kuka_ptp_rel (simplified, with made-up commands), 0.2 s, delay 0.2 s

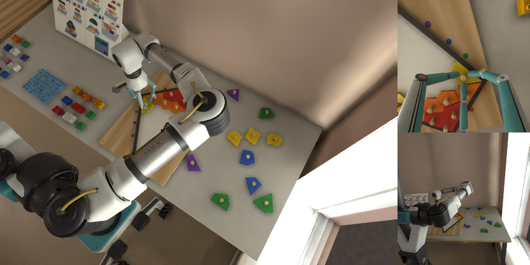R joints 110 20 -103 100 -83 79 -148, 488 41 36, -2 0 -100, 70 71 -1, 23, tips 0 -18 200, 15 9 200, -15 9 199. Torso joints 202. Base. Camera 207 -473 941, 31 25 -92, 60 -80 -1

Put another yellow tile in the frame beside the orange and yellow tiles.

PTP_REL {A1 1.39, A2 3.31, A3 -0.52, A4 0.86, A5 1.05, A6 0.30, A7 0.42}
GRIP(22.3)
